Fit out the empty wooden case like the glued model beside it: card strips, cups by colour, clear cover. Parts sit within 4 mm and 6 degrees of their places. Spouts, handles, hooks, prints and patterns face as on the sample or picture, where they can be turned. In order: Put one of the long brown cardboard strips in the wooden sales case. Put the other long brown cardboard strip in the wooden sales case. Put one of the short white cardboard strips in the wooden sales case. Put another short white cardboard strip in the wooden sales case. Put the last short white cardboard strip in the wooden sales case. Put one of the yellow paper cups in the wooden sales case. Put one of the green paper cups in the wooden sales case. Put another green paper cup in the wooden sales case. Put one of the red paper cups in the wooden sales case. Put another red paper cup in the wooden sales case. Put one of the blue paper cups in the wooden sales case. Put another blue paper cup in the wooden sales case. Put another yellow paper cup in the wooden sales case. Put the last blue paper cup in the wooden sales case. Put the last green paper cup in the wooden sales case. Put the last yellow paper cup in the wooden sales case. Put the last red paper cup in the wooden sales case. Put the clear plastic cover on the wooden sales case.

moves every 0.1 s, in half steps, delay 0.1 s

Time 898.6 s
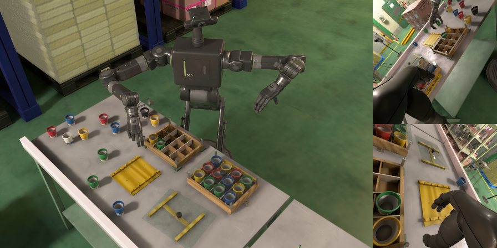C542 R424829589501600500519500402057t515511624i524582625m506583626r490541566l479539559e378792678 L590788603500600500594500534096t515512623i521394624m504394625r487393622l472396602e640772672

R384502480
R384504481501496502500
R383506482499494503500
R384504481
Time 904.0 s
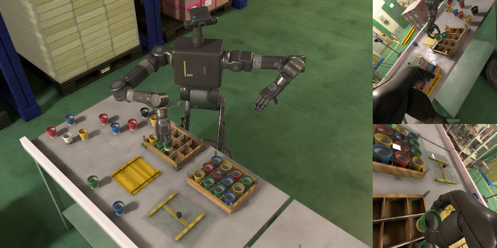C542 R464827583500600500514500401041t515518624i524573625m506574625r490541560l479540555e397794653 L590788603500600500594500534096t515512623i521394624m504394625r487393622l472396602e640772672

hold
hold
R495498502
hold
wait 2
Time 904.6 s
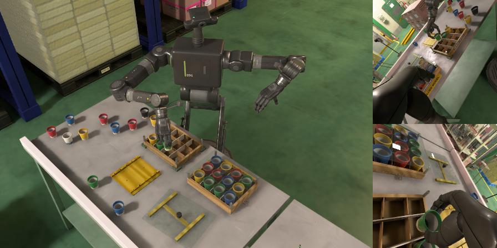C542 R463827583500600500514500401041t515518624i524573625m506574625r490541560l479540555e396794653 L590788603500600500594500534096t515512623i521394624m504394625r487393622l472396602e640772672

R501514502
R501530502499498503500
R502544504
R499544503
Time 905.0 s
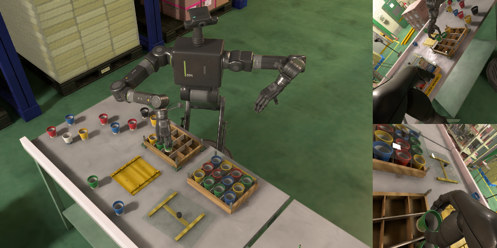C542 R463830583499600500514500401041t515518624i524573625m506574625r490541560l479540555e397795653 L590788603500600500594500534096t515512623i521394624m504394625r487393622l472396602e640772672

R499538503e499514507
R498530501t499504499i500499500m500499499e500508504
R498522501t500501500m500499500
R498516501t500499500i500501500m500501500
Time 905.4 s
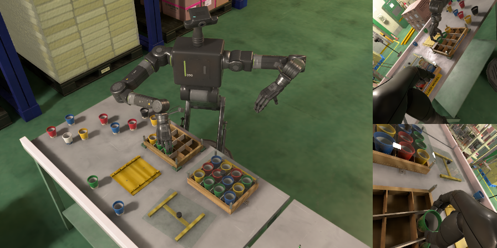C542 R464837583499600500515500401041t515518624i524574625m506574625r490541560l479540555e397798654 L590788603500600500594500534096t515512623i521394624m504394625r487393622l472396602e640771673

R498508501t500498500i500501500m500501500
Rt500498500i500502500m500502500
Rt500498500i500503500m500503500
Rt500495500i500506500m500507500r500500501l500500501
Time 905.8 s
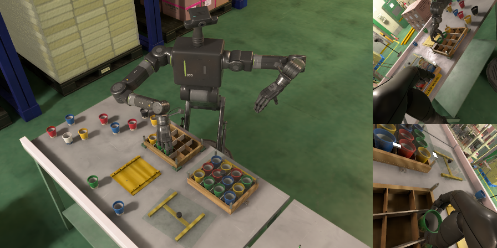C542 R463839583499600500515500401045t515516624i524575625m506576625r490541560l479540555e397799654 L590788603500600500594500534096t515512623i521394624m504394625r487393622l472396602e640772673

Ri500507500m500507500r500500502l500499502
R499494503l500499503
R499480503r500500502
R494462505500498500500r500500502l500500502
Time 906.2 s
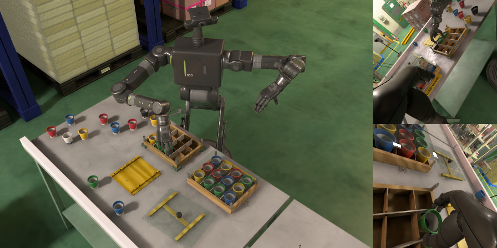C542 R464839583499600500515500401057t515512624i524582625m507583625r490541562l478539557e397799654 L590788603500600500594500534096t515512623i521394624m504394625r487393622l472396602e640772673

R474450525499488498500r500500502
R450452551499474498500r500500502l501500501
R428466574500464500500l501500501
R418480582500462500500r500499501
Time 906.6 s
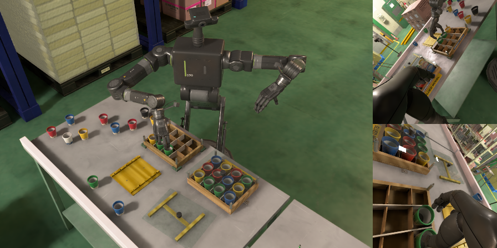C542 R458831588499600499524500403057t515511624i524583625m507583625r490541565l479539559e392796658 L590788603500600500594500534096t515512623i521394624m504394625r487393622l472396602e640771673

R416490586500462500500r500499501
R417496585502462499500
R416498586502460499500
R417502585502460499500
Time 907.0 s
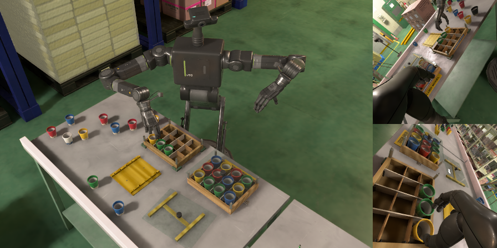C542 R443829604499600499548500412057t515511624i524583625m507583625r490540566l479539559e378792678 L590788603500600500594500534096t515512623i521394624m504394625r487393622l472396602e640772673

R416502586500462500500
R416504586502462499500
R415504584502462499500
R415506584502460499500
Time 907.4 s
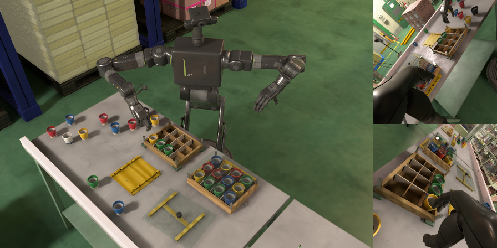C542 R428830620500600499568500426057t515511624i524583625m507583625r490540566l479539559e370786700 L590788603500600500594500534096t515512623i521394624m504394625r487393622l472396602e640772673

R418506582500460500500
R423508578500462500500
R436508563502470499500
R454510545502478499500
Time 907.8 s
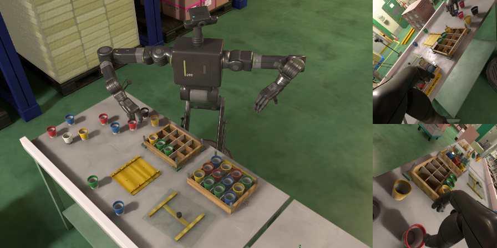C542 R413831636500600499583499445057t515511624i524583625m507583625r490540566l479539559e369779719 L590788604500600500594500534096t515512623i521394624m504394625r487393622l472396602e640772673

R475508522
R489504509500494500500
hold
hold
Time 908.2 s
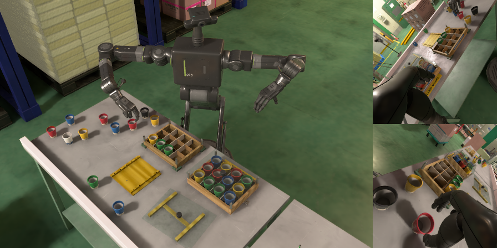C542 R408832640500600499587499451057t515511624i524583625m507583625r490540566l479539559e370776724 L589788604500600500594500534096t515512623i521394624m504394625r487393622l472396602e640772673

hold
hold
hold
R502500495
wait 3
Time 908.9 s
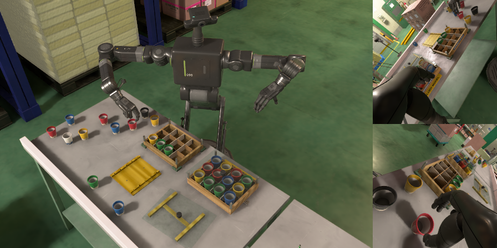C542 R409832640500600499587499451057t515511624i524583625m507583625r490540566l479539559e370776723 L590788604501600500594500534096t515512623i521394624m504394625r487393622l472396602e640772673

R498516501503500501500
R498530501
R498540501
R499534498t500503500i500497500m500497500
R500528500t500505500i500495500m500495500
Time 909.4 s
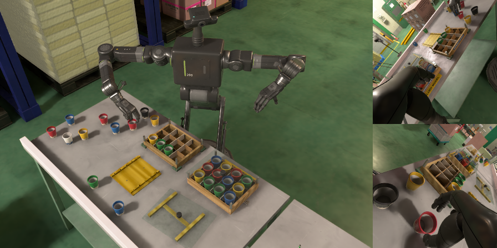C542 R408837640500600500587500451057t515511624i524583625m507583625r490540566l479539559e370777722 L590788604500600500594500534096t515512623i521394624m504394625r487393622l472396602e640772673

R500520500t500505500i500495500m500495500
R500512500t500505500i500495500m500495500
R499504498i500495500m500495500
Rt500499500i500495500m500495500
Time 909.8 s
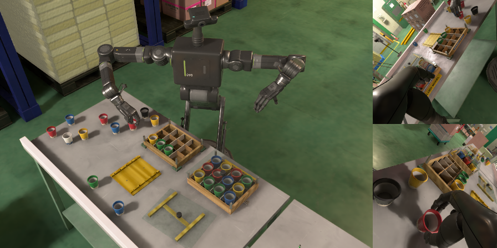C542 R408841640500600500587500451046t515516624i524577625m506578625r490540566l479539559e369777722 L590788604500600500594500534096t515512623i521394624m504394625r487393622l472396602e640772673

R501496497t501500500i499500500m500499500
R510482493500502500500t501506500i500499500m500499500r500500499l500500499
R524464485500506500500r500500497l500500497
R552450470500510500500i500498500m500498500
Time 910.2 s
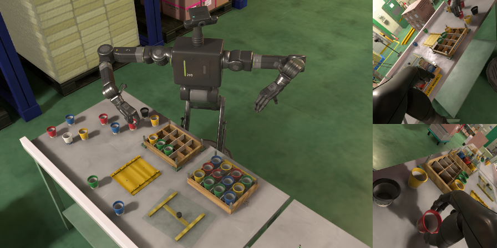C542 R409840639500600500587500451045t515516624i523575625m506575626r490540566l479539559e369778722 L589788604500600500594500534096t515512623i521394624m504394625r487393622l472396602e640772673

R579448456500514500500t500506499i500496499m500497499r500500497l500500497
R596450446500516500500m500496499r500500497l500501498
R603454441500518500500r500501498e503532409
R605458440500518500500e507526398
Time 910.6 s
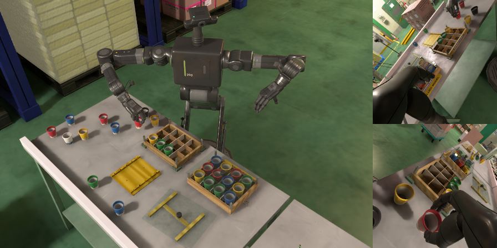C542 R421831633500600500583500444042t515518624i524575625m506574625r490540562l478540555e369782714 L590788604501600500594500534096t515512623i521394624m504394625r487393622l472396602e640772673

R605462440500518500500
R605472440500516500500
R599484443500516500500
R579506456499514498500
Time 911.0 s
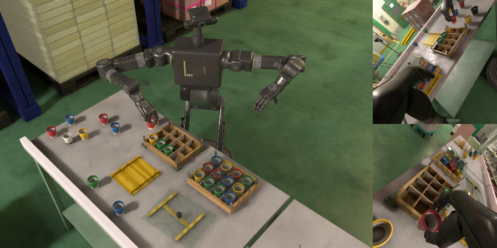C542 R441824621499600501576501436041t515518624i524574625m507574625r490541561l478540555e371786693 L590788603501600500594500534096t515512623i521394624m504394625r487393622l472396602e640772672

R551520471499510498500
R521522488499506498500
hold
hold
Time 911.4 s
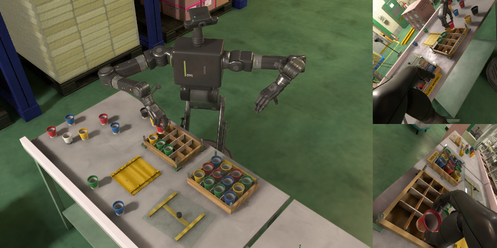C542 R452827615500600501572501430041t515518624i524574625m507574625r490541561l478540555e376790681 L590788603500600500594500534096t515512623i521394624m504394625r487393622l472396602e640772672

hold
hold
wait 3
R496498502
hold
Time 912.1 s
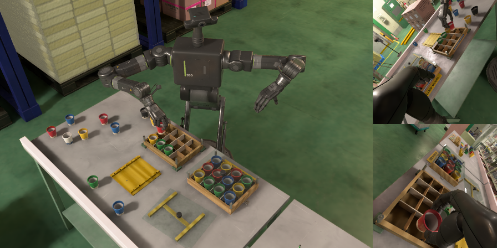C542 R452827615500600500572500430041t515519624i524574625m507574625r490541561l478540555e376791681 L590788603500600500594500534096t515512623i521394624m504394625r487393622l472396602e640772673

hold
hold
R499516503498500501500
R499532503
R499544503
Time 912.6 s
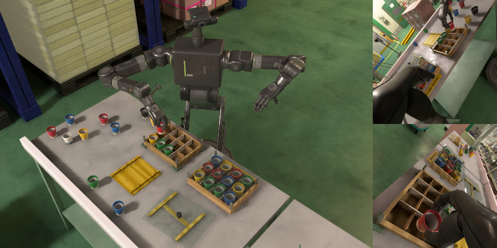C542 R452828615500600500572500430041t515519624i524574625m507574625r490541561l478540555e376791682 L590788603500600500594500534096t515512623i521394624m504394625r487393622l472396602e640772673

R498544501
R498540501
R498532501t499503500m500499500r500500499l500500499
R498522501t500501500i500499500l500500499
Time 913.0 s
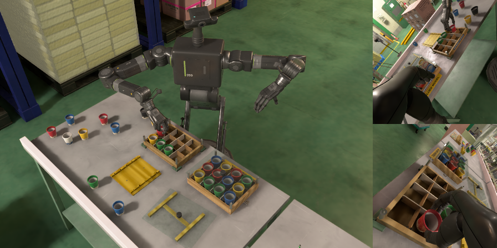C542 R452836615500600500572500430041t515519624i524574625m507574625r490541561l478540555e376794683 L590788603500600500594500534096t515512623i521394624m504394625r487393622l472396602e640772672

R498514501t500499500i500501500m500501500r500500501l500500501
R500508500t501499500i500502500m500501500r500500501l500500501
Rt500498500i500502500m500502500
Rt500498500i500503500m500503500
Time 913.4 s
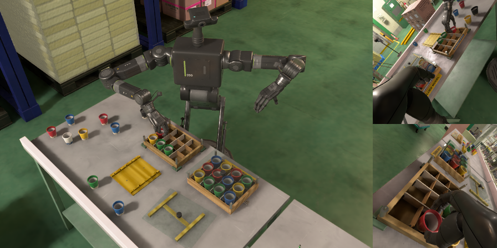C542 R452839615500600499572500430043t515517624i524575625m507575626r490541561l478540555e376795683 L590788603500600500594500534096t515512623i521394624m504394625r487393622l472396602e640772672

R498500501t500495500i500506500m500507500
Rt500495500m500507500r500500502l501499502
R498496501i500504500l501499503
R496478502499502498500r500500502
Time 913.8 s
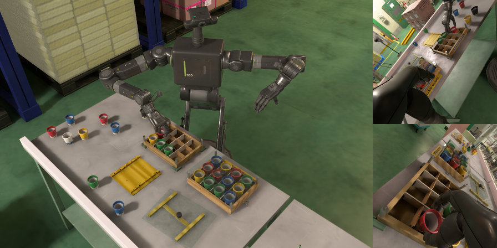C542 R452840615500600499572500430054t515513624i524581625m507581626r490541562l478540556e376795683 L590788603500600500594500534096t515512623i521394624m504394625r487393622l472396602e640772672

R489458500499504498500r500500502l500500502
R455448503500516500500
R416454507500530500500r500500502e474456560
R384468510500540500500
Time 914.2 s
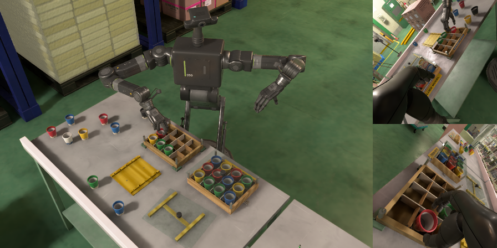C542 R450834615500600499569499428057t515511624i524583625m507583626r490541565l479539559e375793685 L590788603500600500594500534096t515512623i521394624m504394625r487393622l472396602e640772673

R374478512500542500500
R371488511500542500500
R371492510500542500500
R371496510500542500500
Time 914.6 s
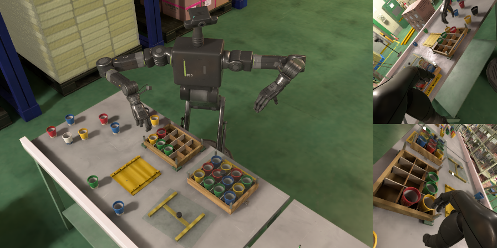C542 R428829617500600499548499412057t515511624i524583625m507583626r490541566l479539559e370785702 L590788604500600500594500534096t515512623i521394624m504394625r487393622l472396602e640772673

R371496510500542500500
R371498510500542500500
R371500510500542500500
R371502510501542502500
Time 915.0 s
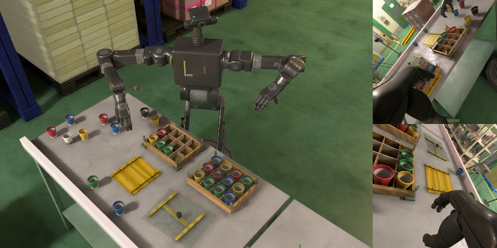C542 R407828619500600499526499403057t515511624i524583625m507583626r490541566l479539559e369780716 L590788604500600500594500534096t515512623i521394624m504394625r487393622l472396602e640772673

R371502510501542502500
R371502510501542502500
R371502510500542500500
R371502510500542500500
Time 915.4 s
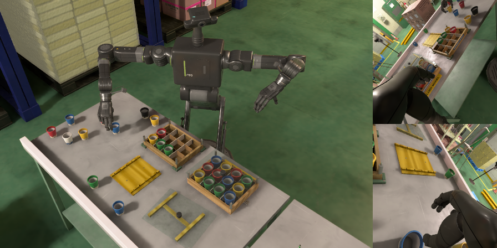C542 R380829621500600499496499400057t515511624i524583625m507583626r490541566l479539559e370776723 L589788604500600500594500534096t515512623i521394624m504394625r487393622l472396602e640772673

R372502509500542500500
R372502509501542502500
R372502509501542502500
R372504509501542502500
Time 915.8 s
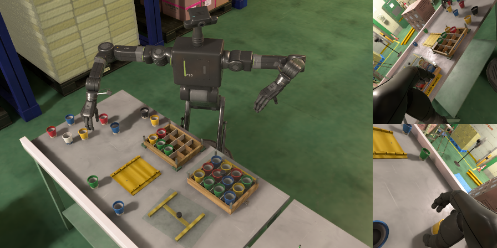C542 R356829623500600500469500405057t515511624i524583625m507583626r490541566l479539559e370775724 L589788604500600500594500534096t515512623i521394624m504394625r487393622l472396602e640772673

R372504509500542500500
R372504509500542500500
R372502509499542503500
R374504508499542503500
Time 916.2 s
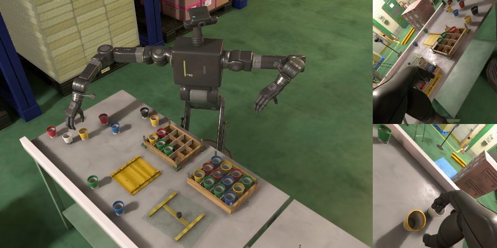C542 R332830625500600500445500417057t515511624i524583625m507583626r490541566l479539559e369778720 L589788604501600500594500534096t515512623i521394624m504394625r487393622l472396602e640772673

R374504508501542502500e499520439
R372504507500542500500
R378504506501540502500
R399506505501534502500
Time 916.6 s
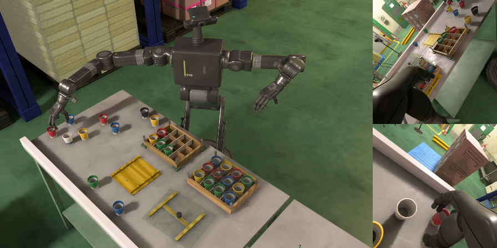C542 R308831627501600500424500435057t515511624i524583625m507583626r490541566l479539559e369782709 L589788604501600500594500534096t515512623i521394624m504394625r487393622l472396602e640772673

R429506503501524502500
R461502502499514503500
hold
hold
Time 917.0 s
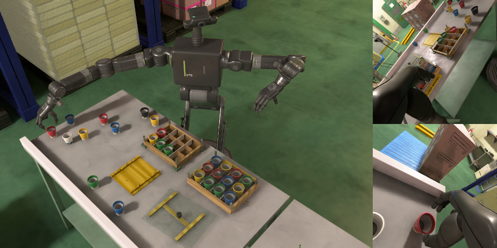C542 R293833629501600500414500449057t515511624i524583625m507583626r490541566l479539559e371784695 L589788603501600500594499534096t515512623i521394624m504394625r487393622l472396602e640772673

hold
hold
hold
hold
R504498498
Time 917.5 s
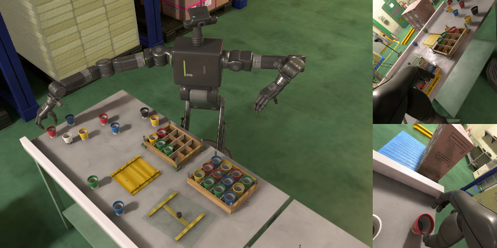C542 R293833629500600499414499449057t515511624i524583625m507583626r490541566l479539559e371784695 L589788603501600500594500534096t515512623i521394624m504394625r487393622l472396602e640772673

hold
R504498498
hold
hold
R500512500502500499500
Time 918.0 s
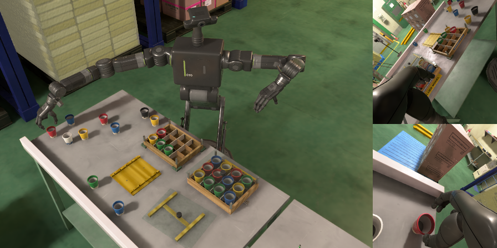C542 R293833628500600499414499449057t515511624i524583625m507583626r490541566l479539559e371784695 L589788603501600500594500534096t515512623i521394624m504394625r487393622l472396602e640772673

R500528500
R500536500502498499500
R500534500t500503500i499497500m500497499
R500526500t500505500i499495500m500495499
